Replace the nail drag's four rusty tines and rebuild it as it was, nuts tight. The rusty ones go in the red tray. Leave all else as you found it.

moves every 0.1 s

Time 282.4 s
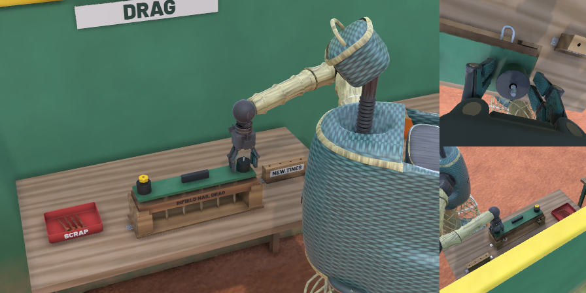C531 R521796717500600500595500532075e623722778

hold
R500501500
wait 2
R500499499
hold
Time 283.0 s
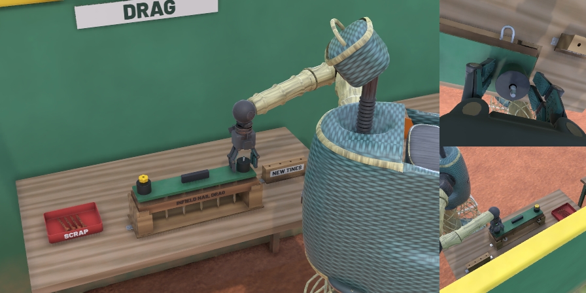C531 R521797718500600500595500532076e623722778

hold
R500484499500496500500
R499468501500493500500
R492457507500490500500
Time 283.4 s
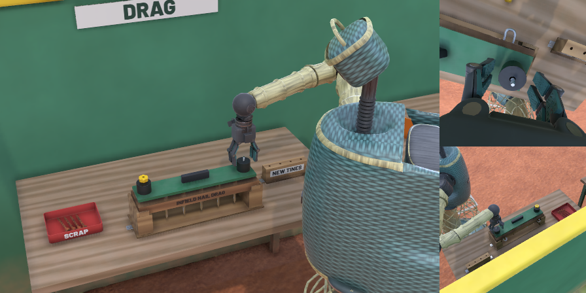C531 R520787718500600500592500539076e624721778

R484455516500486500474
R472469530500485500500e489495501
R463487540500486499500
R458499545500487499500
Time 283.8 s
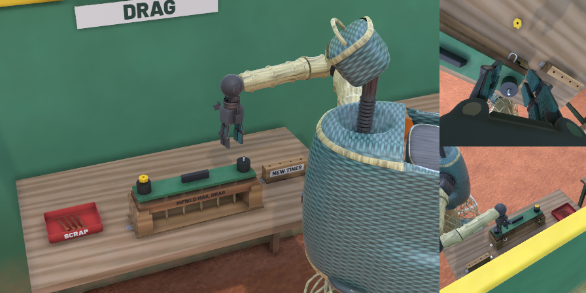C531 R507776733500600500582500558050e619718778

R457504546500487500500
R460514543500485501500
R464526539501484501500
R473542530501484501500
